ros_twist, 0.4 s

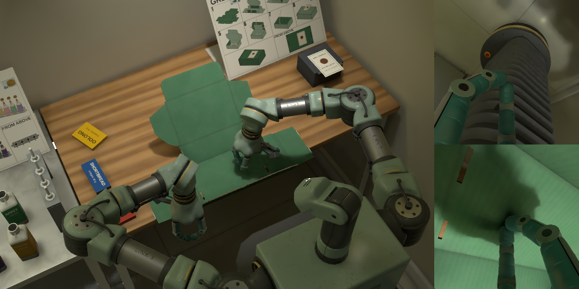R 535 -52 819, 1 17 -99, 1 99 17, 73, tips 0 -118 122, 6 4 148, -7 4 148. L 345 208 886, -21 7 -97, 93 -29 -23, 74, tips 0 118 122, 8 -4 147, -8 -4 146. Base. Camera -363 394 2262, 56 -22 -80, -42 -90 -4

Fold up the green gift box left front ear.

right_twist: {linear: {x: 0.000, y: 0.000, z: 0.000}, angular: {x: 0.00, y: 0.00, z: 0.00}}
right_gripper: {position: 0.075}
right_thumb: {thumb_x: 0.000, thumb_y: 0.000, thumb_z: 0.000}
right_index: {index_x: 0.000, index_y: 0.000, index_z: 0.000}
right_middle: {middle_x: 0.000, middle_y: 0.000, middle_z: 0.000}
left_twist: {linear: {x: -0.047, y: 0.007, z: -0.097}, angular: {x: -0.02, y: -0.04, z: -0.02}}
left_gripper: {position: 0.073}
left_thumb: {thumb_x: 0.000, thumb_y: 0.000, thumb_z: 0.000}
left_index: {index_x: 0.000, index_y: 0.000, index_z: 0.000}
left_middle: {middle_x: 0.000, middle_y: 0.000, middle_z: 0.000}
cmd_vel: {linear: {x: 0.000, y: 0.000}, angular: {z: 0.000}}
